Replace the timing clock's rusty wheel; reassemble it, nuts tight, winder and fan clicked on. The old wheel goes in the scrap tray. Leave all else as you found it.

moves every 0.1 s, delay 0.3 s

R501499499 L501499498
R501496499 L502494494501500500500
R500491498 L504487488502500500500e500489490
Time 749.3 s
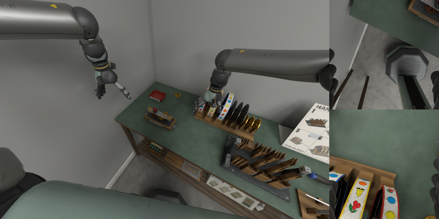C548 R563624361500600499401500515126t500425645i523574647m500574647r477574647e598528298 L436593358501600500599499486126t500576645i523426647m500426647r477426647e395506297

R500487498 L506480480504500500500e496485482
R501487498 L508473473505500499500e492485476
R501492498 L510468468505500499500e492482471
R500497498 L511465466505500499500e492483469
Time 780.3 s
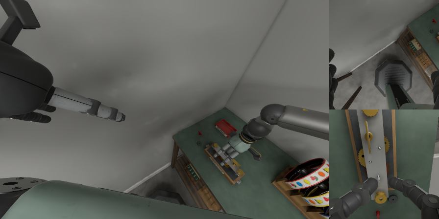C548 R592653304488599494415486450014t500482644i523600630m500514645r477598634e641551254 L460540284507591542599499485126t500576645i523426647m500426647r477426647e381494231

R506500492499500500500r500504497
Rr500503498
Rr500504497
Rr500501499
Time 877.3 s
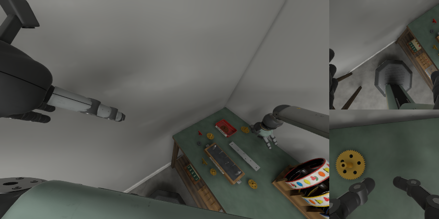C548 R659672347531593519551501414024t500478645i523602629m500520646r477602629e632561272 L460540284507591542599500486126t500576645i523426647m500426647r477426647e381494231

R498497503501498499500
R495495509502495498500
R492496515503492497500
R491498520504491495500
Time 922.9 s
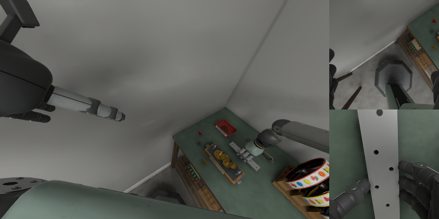C548 R628683315495600498414494450036t500473645i523527647m500526647r477527647e639564259 L460540284507591542599500485126t500576645i523426647m500426647r477426647e381494231

R478474494
R468471492
R461470490
R458472489
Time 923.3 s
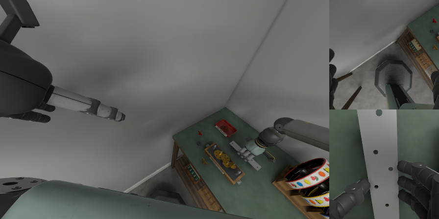C548 R625677314495600498414494450036t500472645i523526647m500526647r477526647e640561255 L460540284507591542599500485126t500576645i523426647m500426647r477426647e381494230

R457475489e499492504
R459479490e498492507
R463484491
R471491491
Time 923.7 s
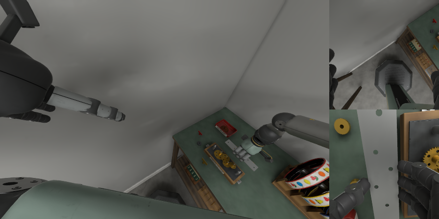C548 R609665310495600498414495450036t500472645i523526647m500526647r477526647e641558254 L460540284507591542599500485126t500576645i523426647m500426647r477426647e381493231

R477497493
R485504495
R492508497
R497506499
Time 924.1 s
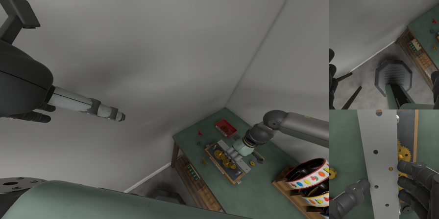C548 R595660306495600498414495450036t500472645i523526647m500526647r477526647e640557257 L460540284507591542599499485126t500576645i523426647m500426647r477426647e381494231

hold
hold
hold
R499500499
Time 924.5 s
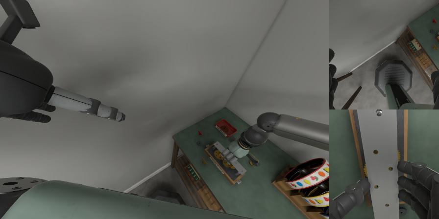C548 R592662306495600498414494450036t500472645i523526647m500526647r477526647e639558259 L460540284507591542599500485126t500576645i523426647m500426647r477426647e381494231

R499501499
R499503499500499499500
R499503499
R499502499
R499501499
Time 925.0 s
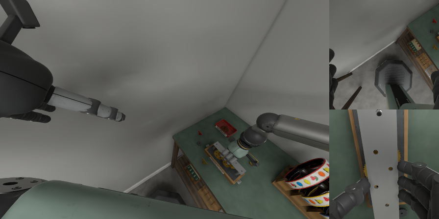C548 R592664306495600497414495449036t500472645i523526647m500526647r477526647e639559259 L460540284507591542599500485126t500576645i523426647m500426647r477426647e381494231

R499501499
hold
hold
hold
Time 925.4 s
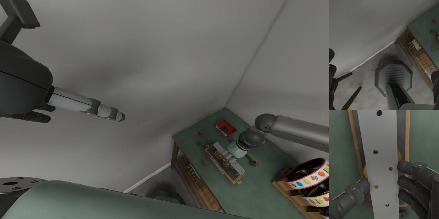C548 R591665306496600497414495449036t500472645i523526647m500526647r477526647e639559260 L460540284507591542599499485126t500576645i523426647m500426647r477426647e381494231

hold
R499499499500501500500
R499500499
R499501499
R500501499
R500501499
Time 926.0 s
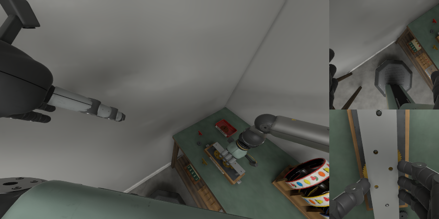C548 R591665306496600497414495450036t500472645i523526647m500526647r477526647e639559260 L460540284507591542599499485126t500576645i523426647m500426647r477426647e381494231

R500501499
R499502499
R499503499
R500503499
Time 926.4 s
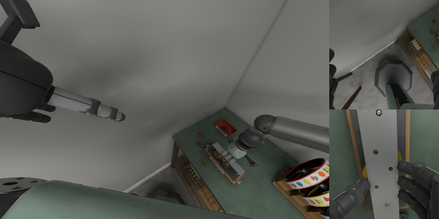C548 R591666306496600497414495450036t500472645i523526647m500526647r477526647e639560260 L460540284507591542599500485126t500576645i523426647m500426647r477426647e381494231

R500502499
R499502499
R499502499
R499502499
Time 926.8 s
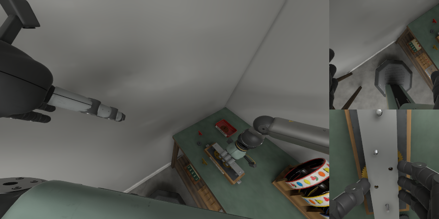C548 R591668306496600497414495450036t500472645i523526647m500526647r477526647e639560260 L460540284507591542599499485126t500576645i523426647m500426647r477426647e381494231

R499502499
hold
hold
R500499499
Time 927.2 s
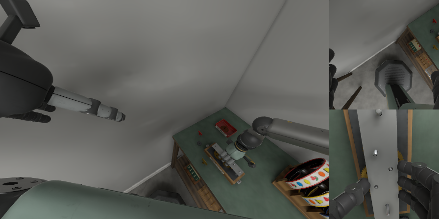C548 R591669306496600497414495450036t500472645i523526647m500526647r477526647e638561261 L460540284507591542599499485126t500576645i523426647m500426647r477426647e381494231

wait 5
Rt500505499i500497500m500497500r500498500
Rt500501500i500499500m500499500r500499500
R499498499t500499500i500501500m500501500r500501500
hold
Rt500499500i500501500m500501500r500501500
Rt500499500i500502500m500502500r500502500
Rt500496500i500504500m500504500r500504500
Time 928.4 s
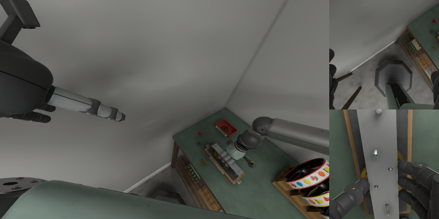C548 R591669306496600497414495450039t500470645i523527647m500527647r477527647e638561260 L460540284507591542599499485126t500576645i523426647m500426647r477426647e381494231

Rt500493500i500507500m500507500r500507500
hold
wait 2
Ri500502500m500502500r500502500
Rt500492502i500512501m500509502r500512501
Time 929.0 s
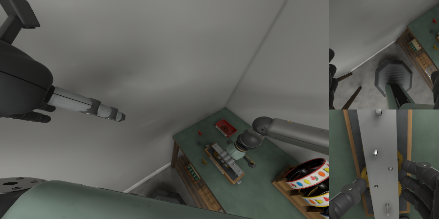C548 R591669306496600497414495450050t500465645i523533647m500533647r477533647e639561261 L460540284507591542599499485126t500576645i523426647m500426647r477426647e381494231

Rt500478503i500536500m500522503r500536500
Rt500468501i500554491m500533500r500554491
Rt500469499i500554483m500531498r500554483
Ri500536482r500531487
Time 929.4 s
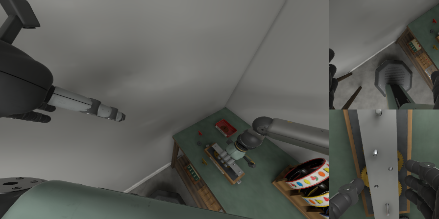C548 R591669306496600497414495450067t500458647i523546649m500542649r477546648e639561261 L460540284507591542599499485126t500576645i523426647m500426647r477426647e381494231

Rt500486497i500517489m500510498r500517489
Ri500508493r500509493
Rt500496498
R500497500t500501499m500498500
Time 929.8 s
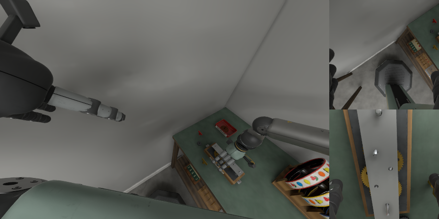C548 R591669306496600497414495450125t500429647i523597634m500572647r477595635e639561261 L460540284507591542599499485126t500576645i523426647m500426647r477426647e381494231

R502490499500502500500t500505499m500494499
R506484499500506500500t500508500m500491500
R516484498501511499500t500510499m500490499
R527487497501517499500t500510500m500490500
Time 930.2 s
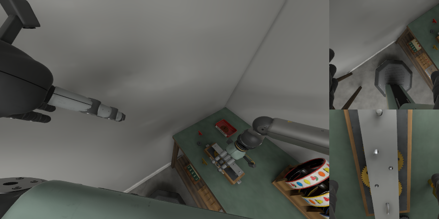C548 R592667306495600497413495451126t500427645i523602629m500571647r477603629e639560260 L460540284507591542599499485126t500576645i523426647m500426647r477426647e381494231

R539491495500523499500t500509500m500489500
R548494495500527499500t500507500m500489500
R552498495500529499500t500506500m500489500
R553504495500530498500t500506500m500489500
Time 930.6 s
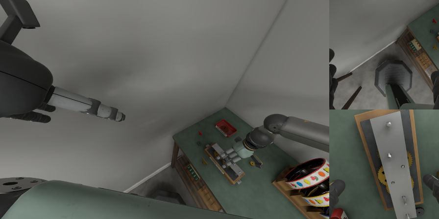C548 R603662305496600499404496474103t500438645i523602629m500558647r477603629e643558250 L460540284507591542599499485126t500576645i523426647m500426647r477426647e381494231

R549510496500529498500t500507500m500488500
R541516496500526498500t500508499m500488500
R531521497500523499500t500509499m500488500e500503499
R520522497500519499500t500509500m500489500e499503504
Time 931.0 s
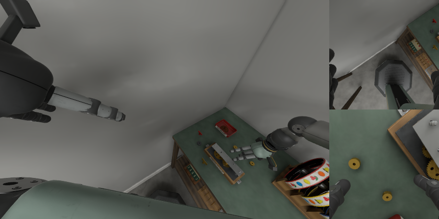C548 R625664304498600500402498517083t500445646i523602629m500545647r477603629e645559241 L460540284507591542599500485126t500576645i523426647m500426647r477426647e381494231

R511520499500515499500t500509500m500488500
R504516499500510499500t500509500m500495500
R500508499t500509500m500495500
Rt500509500m500497500
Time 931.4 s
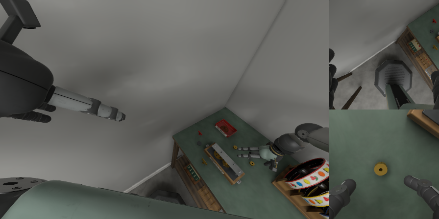C548 R636673303499600500411499545061t500454645i523602629m500532647r477603629e644561242 L460540284507591542599500485126t500576645i523426647m500426647r477426647e381494231

Rt500510500
Rt500512500
Rt500502500i500500501m500494499r500499501
Rt500501500m500499500r500499500
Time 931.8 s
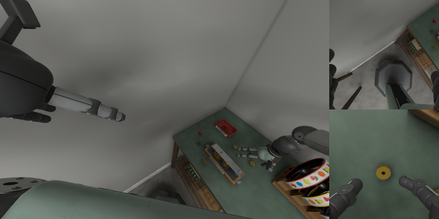C548 R636676303499600500413499549046t500463645i523602629m500527647r477603629e644561242 L460540284507591542599500485126t500576645i523426647m500426647r477426647e381494231

Rt500502500
Rm500500499
Rt500506499i500498502m500494499r500501499
Rt500502500i500500499m500501500r500504496
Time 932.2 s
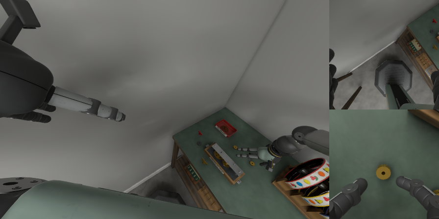C548 R636676303499600500413499549039t500468645i523603629m500525647r477600631e644561242 L460540284507591542599500485126t500576645i523426647m500426647r477426647e381494231

Rt500502500r500504496
Rt500501500i500501499
Ri500504496
Ri500504496
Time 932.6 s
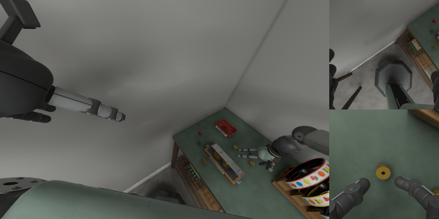C548 R636676303499600500413499549034t500471645i523601630m500523646r477598633e644561242 L460540284507591542599500485126t500576645i523426647m500426647r477426647e381494231

Rr500504496
Ri500502498r500506494
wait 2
R500506499r500504496
R501513499
R500516500
R500514500501501500500t500502500m500499500
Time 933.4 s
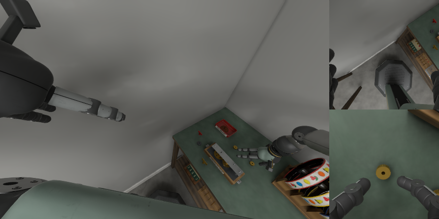C548 R636676303499600500413499549036t500472645i523600632m500526646r477599632e644562243 L460540284507591542599500485126t500576645i523426647m500426647r477426647e381494231

R499511499t500505500m500495500
R499508499t500509500m500492500r500504496
R499504499t500505500m500496500
Rt500505499i500502498m500494499r500503497
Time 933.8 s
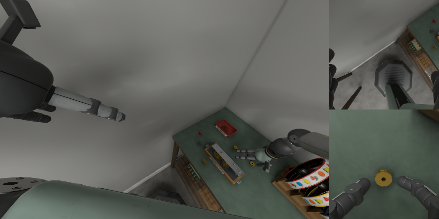C548 R637683303499600500413499549035t500472645i523600632m500525646r477598633e643564245 L460540284507591542599500485126t500576645i523426647m500426647r477426647e381494231

Rt500501500i500503497m500499500r500504496
Rt500504500m500496500
Rt500503499i500503497m500496499
Rt500508497i500501499m500489496r500502498
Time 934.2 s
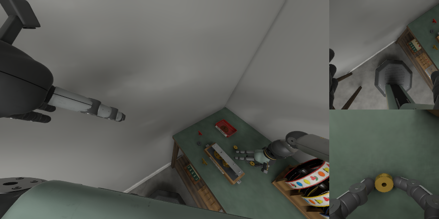C548 R636685303499600500413499549023t500478645i523599632m500520646r477598633e643565245 L460540284507591542599500485126t500576645i523426647m500426647r477426647e381494231

R499497499500499499500t500512495i500497502m500482492r500499501
R499491499500493499500i500495504r500496503
R499484499500484500500t500512496i500495504m500482493r500495504
R498478499500468500500i500497502r500495504
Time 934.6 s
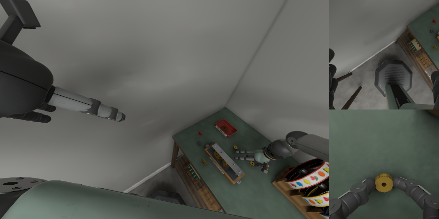C548 R636685303499600501413499549019t500481644i523598633m500517646r477597634e643565245 L460540284507591542599500485126t500576645i523426647m500426647r477426647e381494231

R496474498500455500500t500511496i500498502r500495504
R494473497500448500500i500498501r500497502e503487492
R492473497500447500500
R490475496500447500500
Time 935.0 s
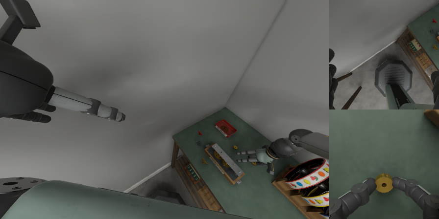C548 R636678303499600501401499517018t500481644i523591639m500517646r477592638e644561242 L460540284507591542599500485126t500576645i523426647m500426647r477426647e381494231

R488477494500448500500
R485478493500447500500
R482480491500447499500
R480483490500447499500
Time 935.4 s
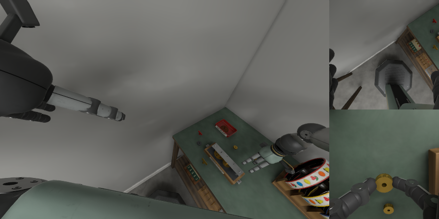C548 R634668302499600501413500450018t500481644i523586642m500517646r477587641e645558238 L460540284507591542599500486126t500576645i523426647m500426647r477426647e381493231

R478487490500448500500e501496496
R477490490500448500500e501495498
R476492489500447500500
R476495489500448500500
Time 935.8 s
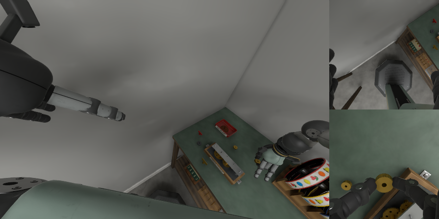C548 R625659298499600501484501401018t500481644i523585643m500517646r477587641e646556234 L460540284507591542599500486126t500576645i523426647m500426647r477426647e381493231

R475498489500449500500
R475500488500448500500
R476502488500448500500
R477504489500450500500e500499508
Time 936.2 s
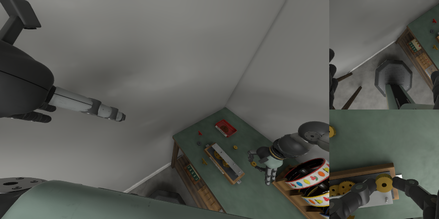C548 R615657293499600501559501419018t500481644i523585643m500517646r477587641e646555233 L460540284507591542599500485126t500576645i523426647m500426647r477426647e381494231

R478506490500452500500e499498510
R485507494500464500500
R491509495500477501500
R495506497500488501500
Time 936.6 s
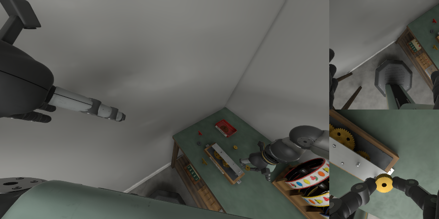C548 R607658289499600500597501474018t500481644i523585643m500517646r477587641e646555235 L460540284507591542599500485126t500576645i523426647m500426647r477426647e381494231

hold
hold
hold
hold
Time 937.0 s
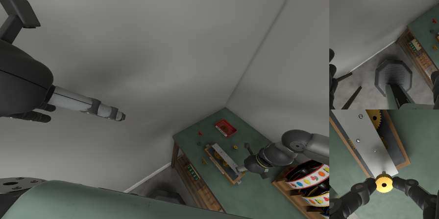C548 R602661287498600500599502513018t500481644i523585643m500517646r477587641e645556237 L460540284507591542599500486126t500576645i523426647m500426647r477426647e381494231

R500501499500500499500
R499504499
R499504499
R499503499
R499503499
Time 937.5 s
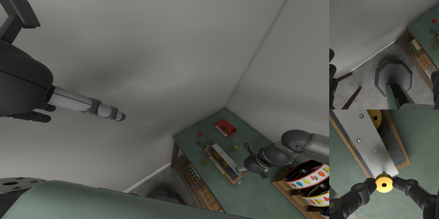C548 R602662287499600500599501513018t500481644i523585643m500517646r477587641e645556238 L460540284507591542599500485126t500576645i523426647m500426647r477426647e381494231

R499503499
hold
hold
hold
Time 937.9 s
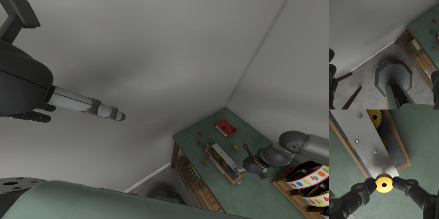C548 R602664287499600500599501513018t500481644i523585643m500517646r477587641e645556239 L460540284507591542599500485126t500576645i523426647m500426647r477426647e381494231

R500501499t500512496i500504498m500480492r500501499
R500502499t500513495m500479491
R499502499
R499502499500504500500
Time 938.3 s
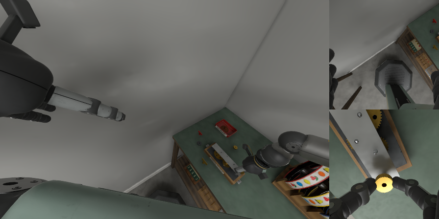C548 R602664287499600500599501513018t500481644i523585643m500517646r477587641e645557239 L460540284507591542599500485126t500576645i523426647m500426647r477426647e381494231

R499501499500523500500
R499500499500543500500
R499500499500554500500
R499500499500555500500
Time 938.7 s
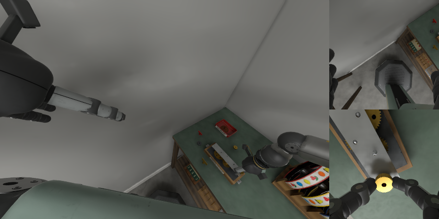C548 R602665287499600499600501507018t500481644i523588640m500517646r477584643e645557239 L460540284507591542599500485126t500576645i523426647m500426647r477426647e381494231

R499500499500556500500e500499501
R499500499500556500500
R499500499500556500500
R500500499500556500500t500510496i500499500m500484494r500504498
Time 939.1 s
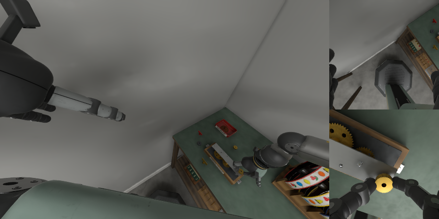C548 R602665287499600500576501435018t500481644i523589640m500517646r477584643e645558239 L460540284507591542599500485126t500576645i523426647m500426647r477426647e381494231

R500500499500557500500t500503499m500494498r500501499
R499500499500553500500t500499500i500501500m500501500r500499500
R499500499500532500500r500499501
Rt500499500i500501500m500501500r500497502
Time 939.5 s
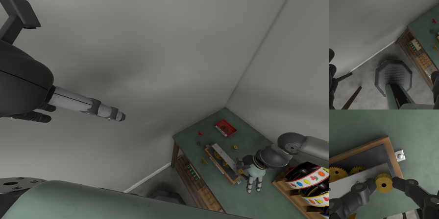C548 R602666287499600500502500400018t500481644i523588641m500517646r477585643e645558238 L460540284507591542599499485126t500576645i523426647m500426647r477426647e381494231

hold
Rt500498500i500502499m500502500r500503498
R500499497t500498500m500502500
R504499489t500498500
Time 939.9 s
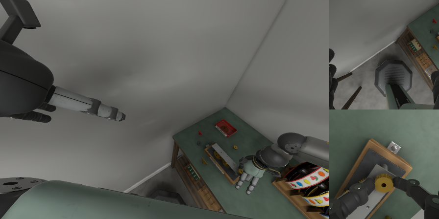C548 R602666287499600500463500407022t500479644i523589640m500519646r477583643e645559238 L460540284507591542599499485126t500576645i523426647m500426647r477426647e381494231

R507499481t500498500r500502499
R505499478r500499501
R499499480t500503499r500499501
R491499485t500505499r500501500
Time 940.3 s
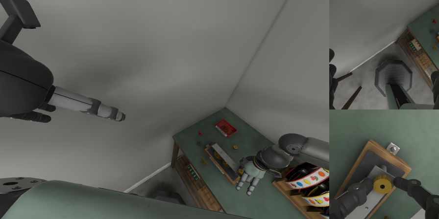C548 R603666284499600500464500407028t500475645i523590639m500521646r477586642e646559233 L460540284507591542599499485126t500576645i523426647m500426647r477426647e381494231

R484499491r500501499
R480499499t500506499e498500517
R478499507t500504499e498499524
R482499514
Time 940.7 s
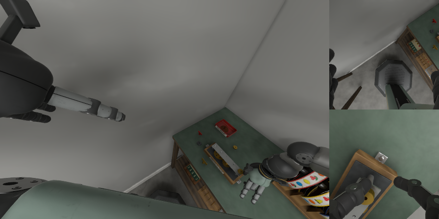C548 R603666278499600500463500407029t500475645i523590639m500521646r477586642e646559229 L460540284507591542599500485126t500576645i523426647m500426647r477426647e381494231

R489499517t500497501
R498500517500500500500t500495501
R507500514t500494502
R514499507
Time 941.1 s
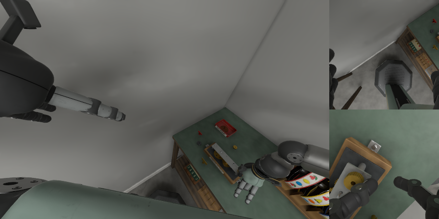C548 R596666280499600500464500407020t500483643i523590639m500521646r477583644e645559239 L460540284507591542599499485126t500576645i523426647m500426647r477426647e381494231

R520499501t500494502
R523500491t500495501
R519501484
R510500481t500503499
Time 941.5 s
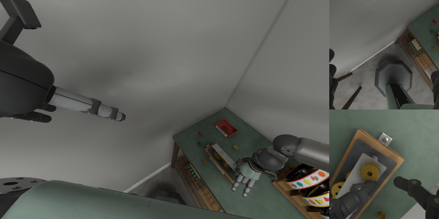C548 R598665285498600500464500407026t500477644i523590639m500521646r477583644e646558238 L460541284507591542599499485126t500576645i523426647m500426647r477426647e382494231

R500499482t500505499
R491499487t500506499
R484499493t500505499
R480499500t500505499
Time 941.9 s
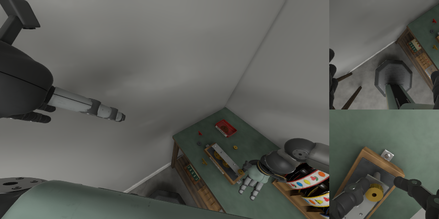C548 R604666280499600500464500407030t500473645i523590639m500521646r477583644e646558229 L460540284506591542599500485126t500576645i523426647m500426647r477426647e380494231

R478499507t500503499
R483499514
R489500517t500497501
R498500516t500495501
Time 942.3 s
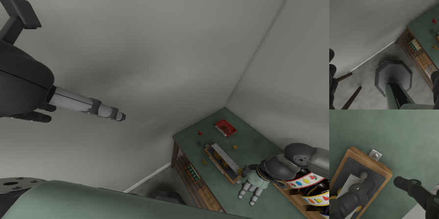C548 R598666278499600500463500407022t500481643i523590639m500521646r477583644e646559234 L460540284507591542599500485126t500576645i523426647m500426647r477426647e381494232

R507500513t500494502
R514499506
R520499501t500495502
R523500492t500495501
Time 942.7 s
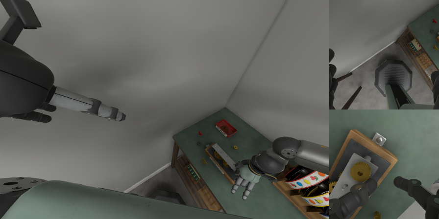C548 R596666283499600500464499407022t500481643i523590639m500521646r477583644e645559240 L460540284507591542599499485126t500576645i523426647m500426647r477426647e381494231

R519501484
R511500481t500503499
R501500481t500506499
R491499486t500507499
